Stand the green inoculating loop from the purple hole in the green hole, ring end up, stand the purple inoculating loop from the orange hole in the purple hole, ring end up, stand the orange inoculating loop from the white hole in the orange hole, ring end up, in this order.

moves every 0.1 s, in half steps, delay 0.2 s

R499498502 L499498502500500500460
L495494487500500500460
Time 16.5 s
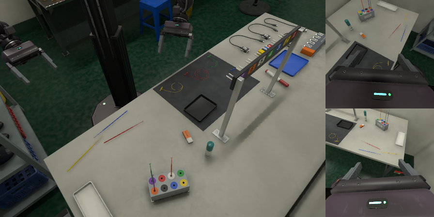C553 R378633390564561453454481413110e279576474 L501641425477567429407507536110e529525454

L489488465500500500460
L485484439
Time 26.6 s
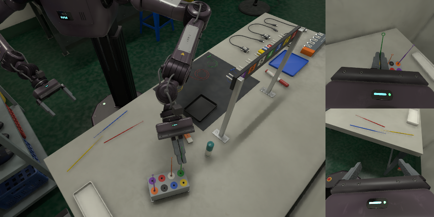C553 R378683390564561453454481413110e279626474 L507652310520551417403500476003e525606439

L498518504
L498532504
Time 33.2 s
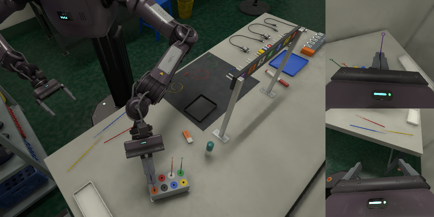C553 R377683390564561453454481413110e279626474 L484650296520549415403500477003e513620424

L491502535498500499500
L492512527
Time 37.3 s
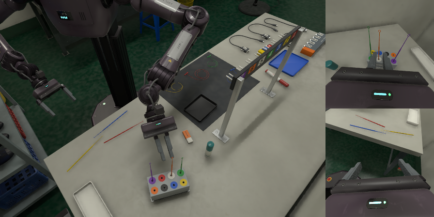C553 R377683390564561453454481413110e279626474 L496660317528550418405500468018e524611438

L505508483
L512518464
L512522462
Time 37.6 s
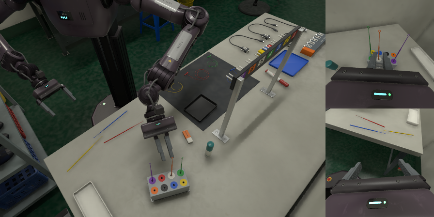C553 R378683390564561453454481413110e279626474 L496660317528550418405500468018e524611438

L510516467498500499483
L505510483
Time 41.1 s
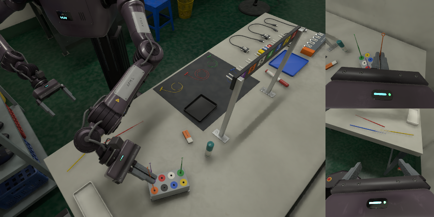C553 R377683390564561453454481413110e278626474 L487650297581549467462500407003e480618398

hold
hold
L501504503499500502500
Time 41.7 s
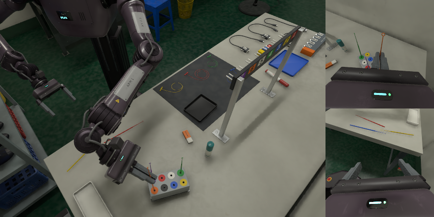C553 R377683390564561453454481413110e278626474 L487652297580550467463499407003e479619398

L501530503
L501542503
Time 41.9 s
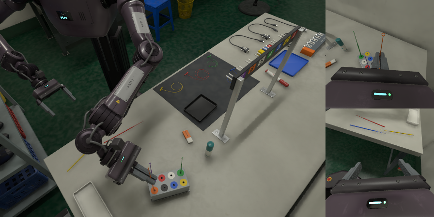C553 R377683390564561453454481413110e278626474 L487653297580550467463499407003e479619398

L500546504
L498542504
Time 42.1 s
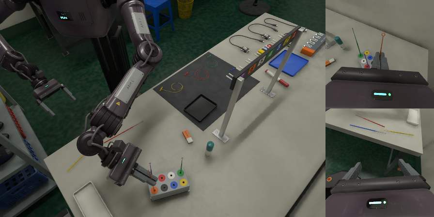C553 R377683390564561453454481413110e278626474 L487656297580550467463499407003e478620398

L499524502
L501508503
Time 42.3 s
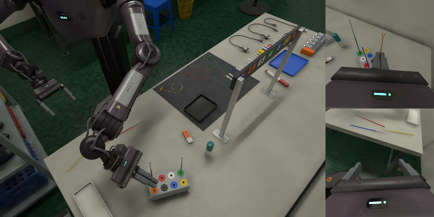C553 R377683390564561453454481413110e278626474 L487661297580550467463499407003e477621398

hold
hold
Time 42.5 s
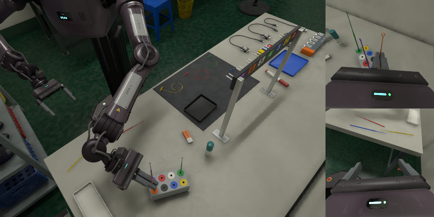C553 R377683390564561453454481413110e278626474 L487665297580550467463500407003e476622398

hold
L501498503502500501510
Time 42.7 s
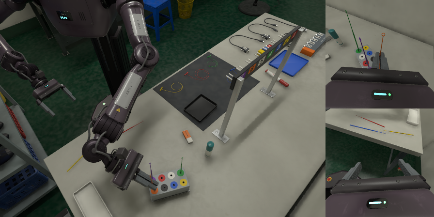C553 R377683390564561453454481413110e278626474 L487665297580550467463499407003e476622398

L501498503500500500507
hold
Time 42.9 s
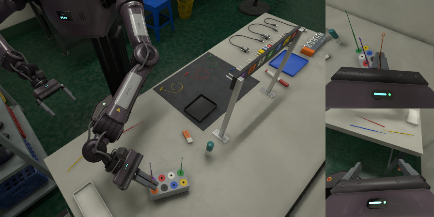C553 R377683390564561453454481413110e278626474 L487665297580550467463499407003e476622398

L500498504500500500500
L498496505
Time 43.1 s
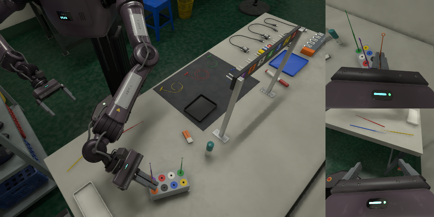C553 R377683390564561453454481413110e278626474 L487665297580550467463499407012e476622398

L488490508
L475480513
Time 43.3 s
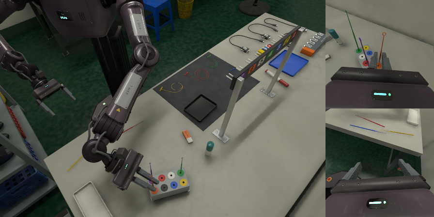C553 R377683390564561453454481413110e278626474 L487665297580550468463500407013e476622398

L467474516
L463468519500500500540
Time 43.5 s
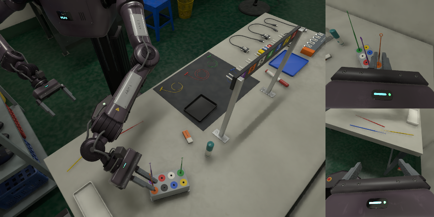C553 R377683390564561453454481413110e278626474 L485664298580550467462500407013e476622398

L454454521500500500540
L447442525500498500540
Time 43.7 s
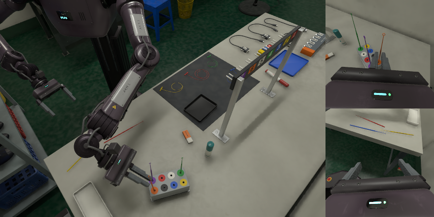C553 R377683390564561453454481413110e278626474 L481661299580550467462500407009e476622398

L447440525500498500540
L451444522500500500540
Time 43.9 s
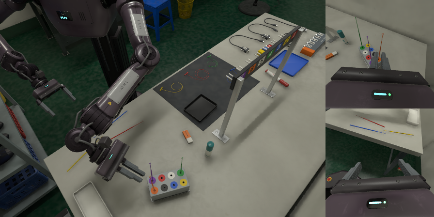C553 R377683390564561453454481413110e278626474 L475655301580550467462500407015e476622398

L464456517500500500534
L477472512
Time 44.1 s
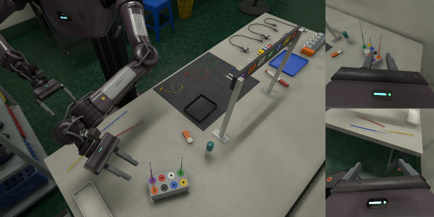C553 R377683390564561453454481413110e278626474 L469649304580550467463499407043e475621398

L490486509
hold
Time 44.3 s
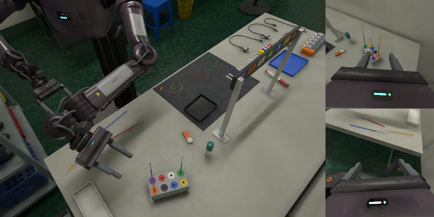C553 R377683390564561453454481413110e278626474 L465644306580550467463500407070e474621397

hold
hold
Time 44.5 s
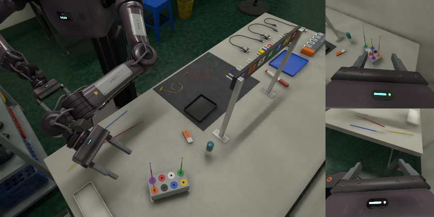C553 R377683390564561453454481413110e278626474 L464644306580550467463500407070e474621397

hold
hold
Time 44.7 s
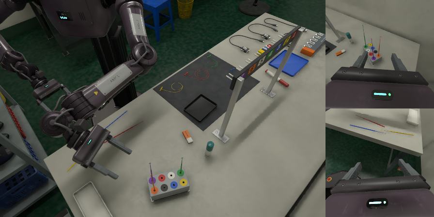C553 R377683390564561453454481413110e278626474 L465644306580550468463500407070e474621397

hold
hold
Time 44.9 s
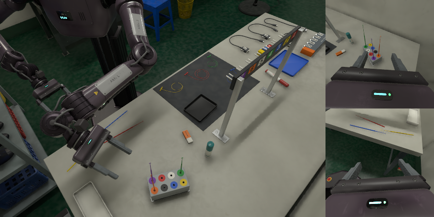C553 R377683390564561453454481413110e278626474 L465644306580550468463500407070e474621397

hold
hold
